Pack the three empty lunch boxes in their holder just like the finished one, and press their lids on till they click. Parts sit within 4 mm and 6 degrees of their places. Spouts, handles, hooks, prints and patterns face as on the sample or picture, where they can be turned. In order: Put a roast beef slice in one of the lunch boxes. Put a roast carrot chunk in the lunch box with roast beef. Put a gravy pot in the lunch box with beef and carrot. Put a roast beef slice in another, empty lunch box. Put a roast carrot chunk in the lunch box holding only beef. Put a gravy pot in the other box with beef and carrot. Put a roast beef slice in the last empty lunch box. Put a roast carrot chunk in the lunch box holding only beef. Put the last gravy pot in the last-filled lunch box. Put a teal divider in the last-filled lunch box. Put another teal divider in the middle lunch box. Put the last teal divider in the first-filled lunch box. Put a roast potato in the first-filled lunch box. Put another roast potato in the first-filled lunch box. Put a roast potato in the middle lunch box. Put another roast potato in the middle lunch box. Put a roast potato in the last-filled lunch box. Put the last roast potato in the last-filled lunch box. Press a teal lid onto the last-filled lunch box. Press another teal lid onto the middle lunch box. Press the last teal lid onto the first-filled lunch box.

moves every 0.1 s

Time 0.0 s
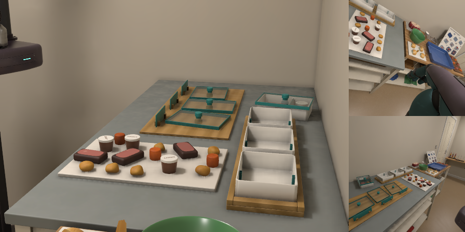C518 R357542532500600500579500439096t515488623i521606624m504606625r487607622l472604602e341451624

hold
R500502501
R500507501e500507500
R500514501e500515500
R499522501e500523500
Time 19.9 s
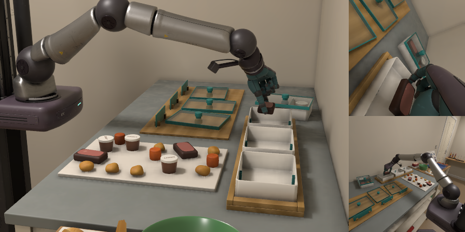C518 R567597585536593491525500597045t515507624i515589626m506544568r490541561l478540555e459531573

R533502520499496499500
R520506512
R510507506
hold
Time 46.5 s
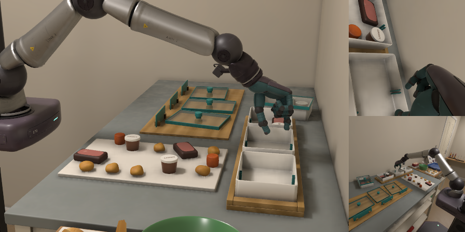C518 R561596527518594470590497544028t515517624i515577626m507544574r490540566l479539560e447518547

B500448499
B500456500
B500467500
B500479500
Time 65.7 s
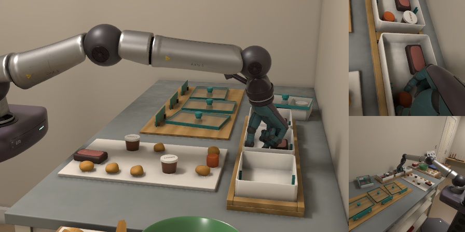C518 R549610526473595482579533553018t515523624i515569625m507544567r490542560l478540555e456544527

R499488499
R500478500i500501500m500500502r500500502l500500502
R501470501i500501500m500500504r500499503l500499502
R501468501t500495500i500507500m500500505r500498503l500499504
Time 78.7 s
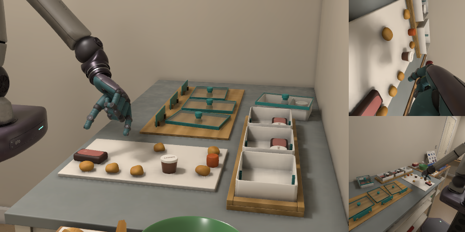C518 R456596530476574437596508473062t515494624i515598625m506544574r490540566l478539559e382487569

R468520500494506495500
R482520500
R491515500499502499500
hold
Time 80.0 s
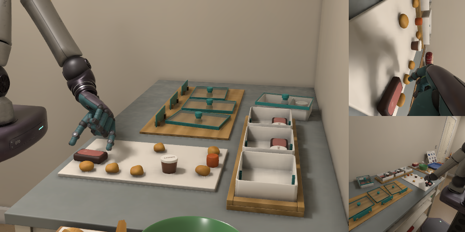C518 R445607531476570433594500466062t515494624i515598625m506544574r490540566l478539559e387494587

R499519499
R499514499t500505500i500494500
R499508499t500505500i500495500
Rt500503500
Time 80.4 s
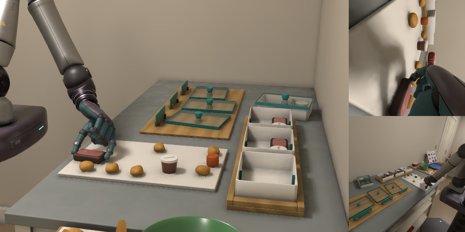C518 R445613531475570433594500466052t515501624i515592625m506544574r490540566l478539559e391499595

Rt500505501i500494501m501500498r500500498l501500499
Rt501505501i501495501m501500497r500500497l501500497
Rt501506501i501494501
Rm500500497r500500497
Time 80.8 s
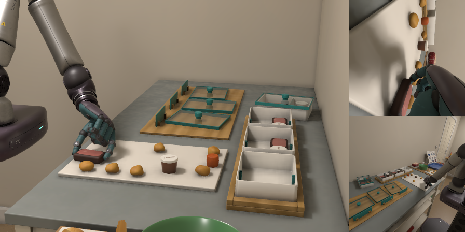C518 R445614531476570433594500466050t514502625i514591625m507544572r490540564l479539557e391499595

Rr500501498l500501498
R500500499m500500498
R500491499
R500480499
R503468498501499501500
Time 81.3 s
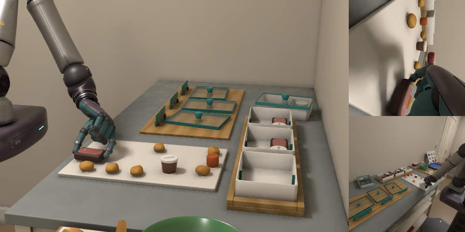C518 R445611531476570433594500466049t515503625i515589626m507544569r490541561l479540555e389497592

R508461497501497502500
R519465494501494504500
R531474490502490507500
R543483486502486510500
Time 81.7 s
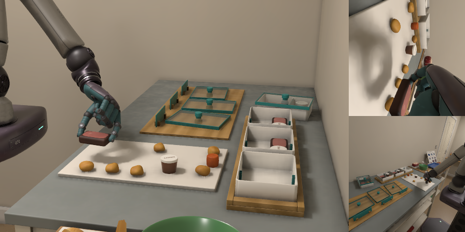C518 R450600529477570433596505471048t515503625i515589626m507544569r490541561l479540555e384488574

R552488484502482512500
R557490482502480513500
R559492481501480513500
R560493481501480514500
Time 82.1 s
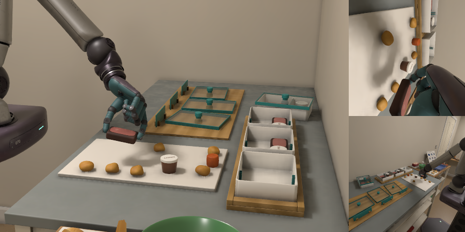C518 R469596524480569430598520492048t515504625i515589626m507544569r490541561l479540555e393489572

R560494482500479514500
R558495483499479514500
R554496483499479513500
R549496484498479513500
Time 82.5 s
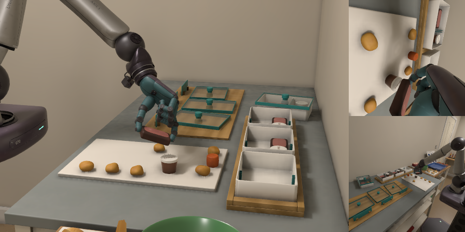C518 R489595518486566426592536514047t516504625i515589626m507544569r490541561l479540555e407491566

R544496485497479513500
R541495485497478510500
R539495485498477505500
R539495485501477499500
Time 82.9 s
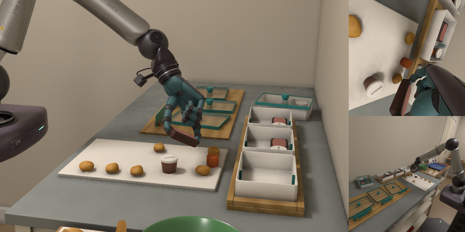C518 R504593513497562422581548534047t515504625i515589626m507544569r490541561l479540555e416494556

R537496485504477495500
R537496485506478492500
R536496484507478490500
R536497484508479490500
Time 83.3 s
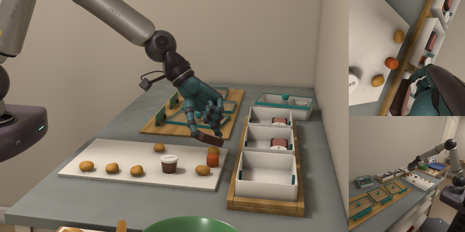C518 R518593508521565427572540557047t515504625i515589626m507544569r490541561l479540555e418495541

R536498484509479490500
R536498484510479491500
R537497483510478491500
R537496483511478492500
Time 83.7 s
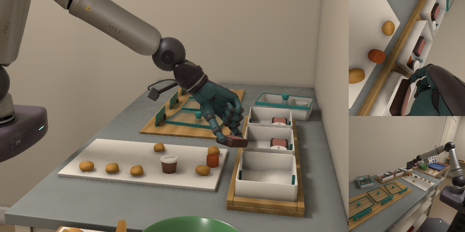C518 R532593504543569442559527576047t516504625i515589626m507544569r490541561l479540555e419503514

R537496482511478492500
R537497482512479493500
R537498482512479494500
R534500484511480495500
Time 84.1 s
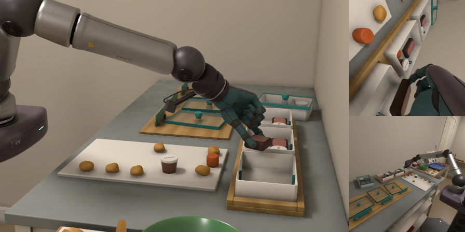C518 R545592499560571464540512591047t516504625i515588626m507544569r490541561l479540555e421525489

R530503486510482496500
R523510489508486497500
R516517493505490498500
R509520496503494498500
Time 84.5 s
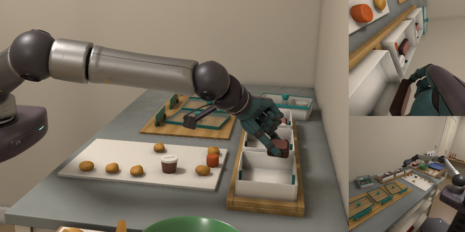C518 R555595495568572483523502597047t515504625i515588626m507544569r490541561l479540555e428544483

R504520499
R501513500
R500507501
hold
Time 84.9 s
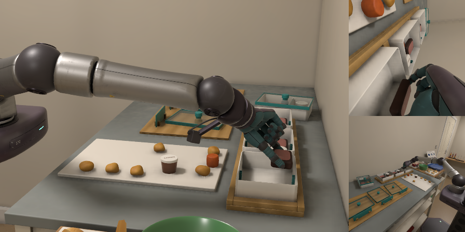C518 R556600495569571485521500598047t516504625i515588626m507544569r490541561l479540555e430549483

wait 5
R499498501
hold
hold
hold
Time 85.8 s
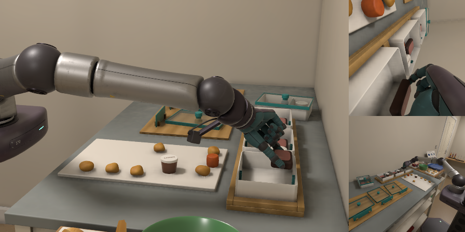C518 R556600495569571485521500598047t516504625i515588626m507544569r490541561l479540555e430549483

R498508501
R497517501500501500500
R497526501
R498527500
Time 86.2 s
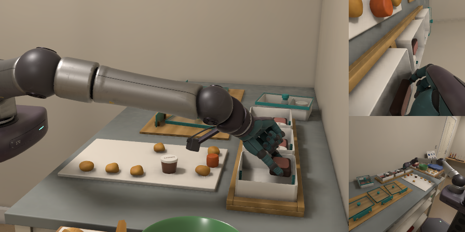C518 R556606495569571485522500598047t516504625i515588626m507544569r490541561l479540555e430551482

R498524500
R499518500t500502500i500497500r500500499
R499510500t500501500i500499500r500500499
R499504499t500499500i500501500r500500501
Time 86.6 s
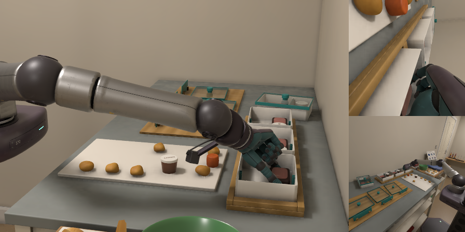C518 R556612495569571485522500598047t515504625i515588626m507544569r491541561l479540555e430555481

Rt500497500i500503500r500500501
hold
R499498499502500499500
R499497499506500498500t500501500
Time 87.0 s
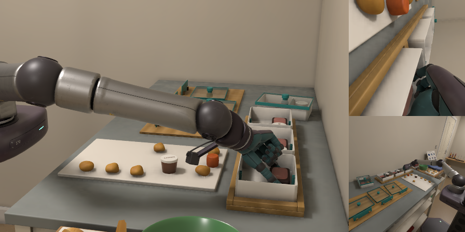C518 R556612495569571485522499598051t515501625i515591626m507544569r491541562l479540555e430555481

R499494499512500497500
R498493499517500497500
R499491499520500496500
R499491500522500495500
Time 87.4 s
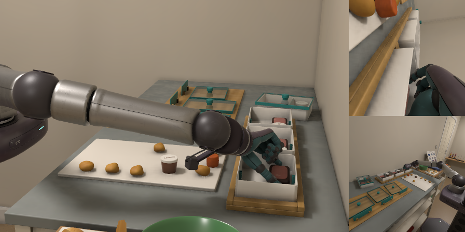C518 R556610495572570499521480596051t515501625i515592626m507544569r491541562l479540555e429561479

R499490500522500495500
R499489500521500495500
R499483499515500496500i500502500m500500501l500500501
R499476497
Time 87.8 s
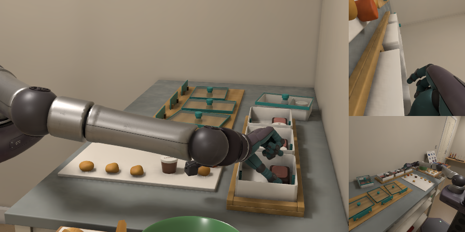C518 R556606495575564513520458589051t515502625i515592626m507544569r491541562l479540555e428570477

R499470496
R498468496t500504500i500495500m500500505r499499504l500499504
R497470498499500501500t500510500i500489500
R496474501498500502500i500489500
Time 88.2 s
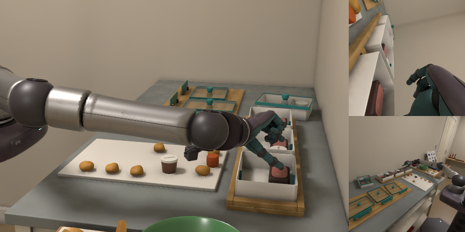C518 R555596493575564514520458588041t515508625i515586626m507543574r490540565l478539559e427565477

R491479507496499506500t500509500i500490500
R486485512493498510500t500508500i500491500
R480491517490498514500t500507500i500495500
R476496521487498517500t500501500i500496500
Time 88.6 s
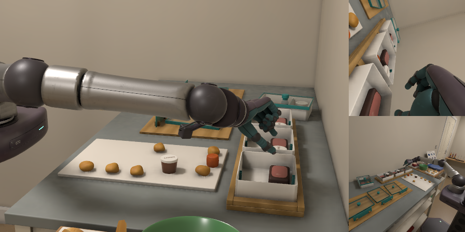C518 R550592497567574510522468592028t515517625i515576626m507544574r490540566l478539560e426555478

R474500523486499519500
R474501524486500520500t500503499i500494499m500500499r500500499l501500499
R474502524487501520500t500503500i500500499m499500500r500500501l501500500
R473502523487501520500t500502500i500501500
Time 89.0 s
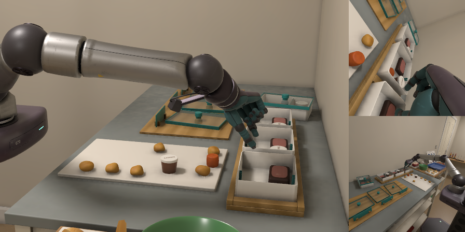C518 R541593505548587497528488595025t515519625i515573625m506544574r490540566l479539559e425539482

R473502523487502520500m500500501r500500501
R474502523487503521500
R475502523488504521500
R475502523488505521500
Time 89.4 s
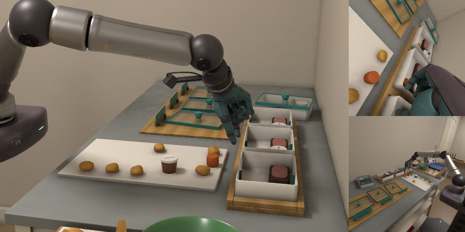C518 R532594512526595483531509595026t515518625i515575626m506543575r490540566l479539560e426527492

R475503522488505520500
R476504522489506519500
R479508519490505517500
R483512515492505514500
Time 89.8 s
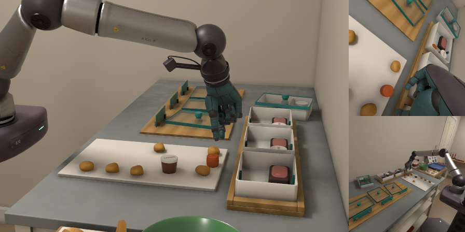C518 R525596518506596471533525591026t515518625i515575626m506543575r490540566l479539560e430520502

R488516510495503509500
R492517506497502505500
R496513503
R498507501
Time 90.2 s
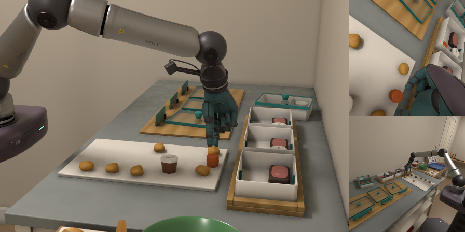C518 R521602521497594466533533589026t515518625i515575626m506543575r490540566l479539560e432520505

hold
R499500500500500500500
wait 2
R499506500e502506496
R498513500500501500500
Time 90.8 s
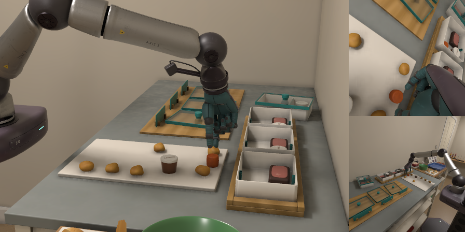C518 R521602521497594466533533588026t515518625i515575626m506543575r490540566l479539560e433520505

R498520500
R499521500t500506500i500495500
R499519500
R499515500t500506500i500494500
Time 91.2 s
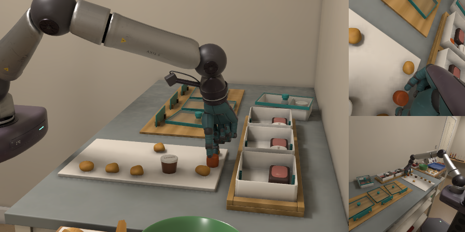C518 R521609521496594466534533588020t515523625i515572626m506543575r490540566l479539560e434523504

Rt500502499i500498499
Rt500506499i500494499m500500498r500500498l500500499
Rm500500497r500500497l500500497
R499500500m500500497
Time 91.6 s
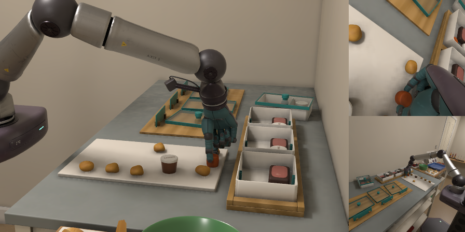C518 R521611521496594466534533588015t515526624i515568625m507544573r490540565l479539558e434524503

Rm500500497r500500497
Rm500500497r500500497l501501498
Rm500500497
Rm500500497r500501498l500501498
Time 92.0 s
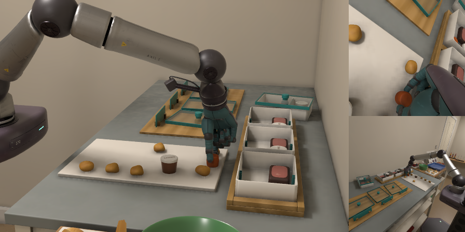C518 R521612521496594466534533588015t515526624i515568625m507544569r490540561l479540555e434524503

R499494500
R499485500
R500473498t500506499i501495499r500501499
R501463496500501500500
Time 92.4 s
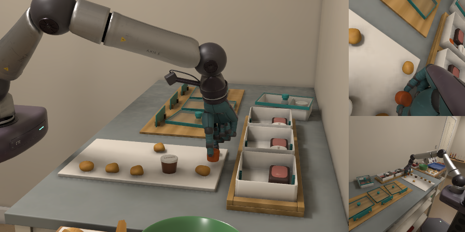C518 R521608521496594466534533588015t515526624i515568625m507544567r490541560l478540554e434522504

R504461488500504500500
R509466478500508500500
R515476465500513500500
R521487453500518500500
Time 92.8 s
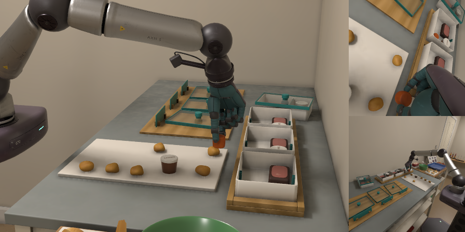C518 R525596512493594467543533584014t515527624i515568625m507544567r490541560l478540554e433521505

R524494445500521500500
R526498440500523500500
R525499441500522500500
R524499443499521500500
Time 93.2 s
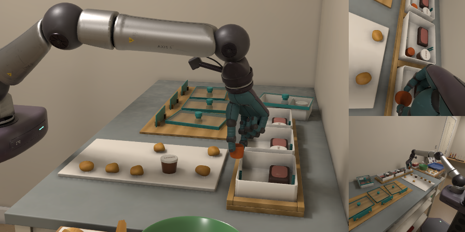C518 R533595493484594471563532571014t515527624i515568625m507544567r490541560l478540554e439530504

R521501451499518500500
R517503461499515500500
R510508473499511500500
R505514484
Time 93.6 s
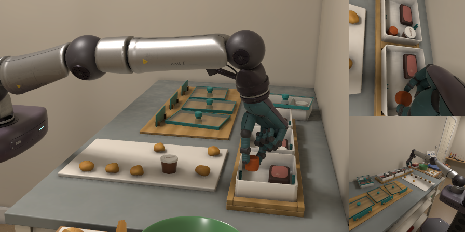C518 R539597480479594473573533559014t515527624i515568625m507544567r490541560l478540554e450548507

R501517492499503499500
R500518497
R499515499
hold
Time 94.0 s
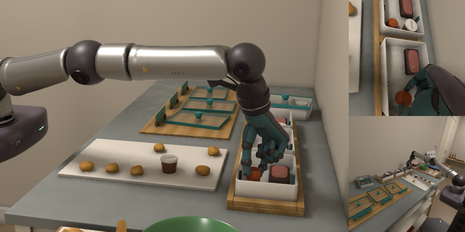C518 R539603479479594473575533558014t515527624i515568625m507544567r490541560l478540554e450550506

hold
hold
R498499501
hold
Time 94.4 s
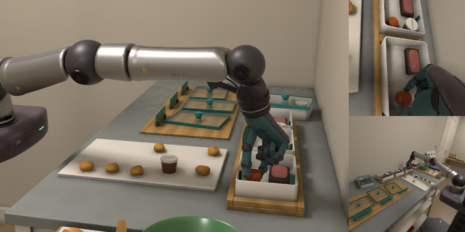C518 R539603479479594473575533558014t515527624i515568625m507544567r490541560l478540554e450550506

hold
hold
R497505501
R497510501
R497514501
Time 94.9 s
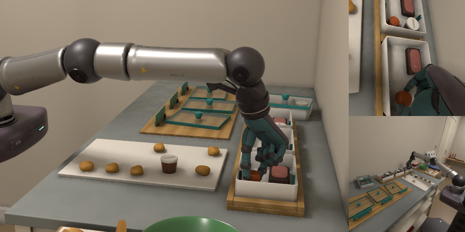C518 R539604479479594473575533558014t515527624i515568625m507544567r490541560l478540554e449549505

R497514501
R498512500
R498509500t501503499i500496499
R498506500t500501500i500499500
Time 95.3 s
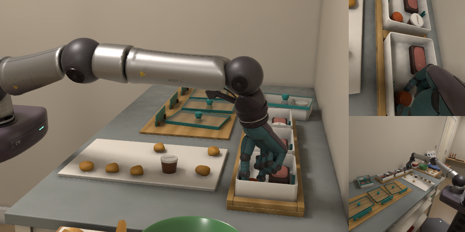C518 R539609479479594473575533558014t515527624i515568625m507544567r490541560l478540554e448549504

Rt500499500i500501500
Rt500497500i500503500
Ri500503500
hold
Rt500498500m500500502r500500502l500500502
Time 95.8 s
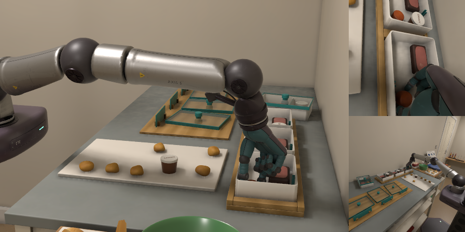C518 R539610479480594473575533558019t515523624i515571625m507544567r490541560l478540554e448549503

Rm500500505r500499504
R499498500m500500505r500499505l500500503
R500489501m500500504r500499503
R501479502r500500502
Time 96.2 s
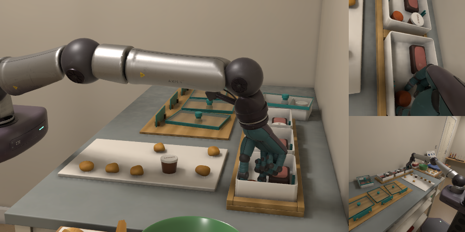C518 R539609479479594473575533558020t515522624i515572625m507543573r490540565l478540557e448549504

R503471502m500500502l500500501
R503468502t500494500i500506500r500500501
R501471503500501500500t500491500i500509500r500500501
R498475504500502500500l501499501e501497507
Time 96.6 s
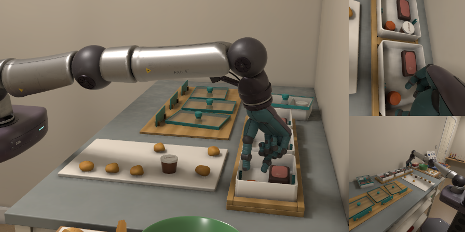C518 R541599479480594473575532558030t515516624i515578625m507543574r490540566l478540558e452553509

R493480504500505499500e484466488
R489485506500507498500
R486489507500509497500l500499501
R481493512500512495500
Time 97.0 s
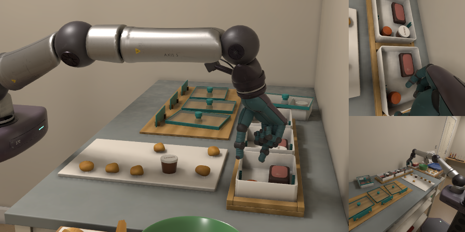C518 R538594481480595475580531551033t515513624i515580625m507543574r490540566l479539559e445540504

R477496516500516493500
R472499519499519492500
R469500520499521492500
R468502521498522492500
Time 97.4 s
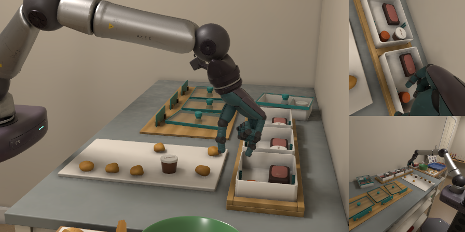C518 R529593488483596478592524532034t515513624i515580625m507543574r490540566l478539560e431520502

R468502521498522493500
R468502521497522493500
R469501521496522493500
R470501521496522493500
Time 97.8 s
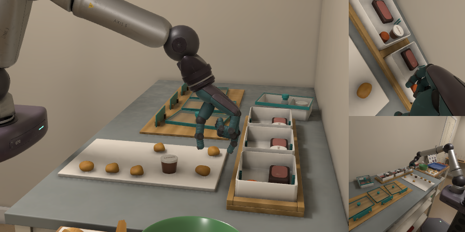C518 R519594495485596478598517506034t515513624i515580625m507543574r490540566l478539560e421505512

R470501521495522493500
R470501520495522494500
R471500520495522494500
R471499520494522495500
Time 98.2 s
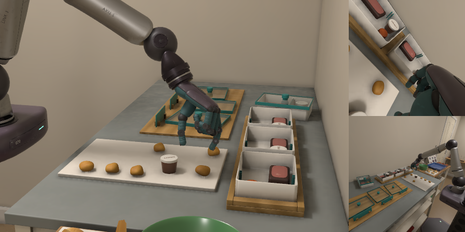C518 R510595501486596476598509480034t515513624i515580625m507543574r490540566l478539560e416496529

R471500520494522495500
R472500520493522495500
R472500519493522495500e492494538
R475501517494520496500
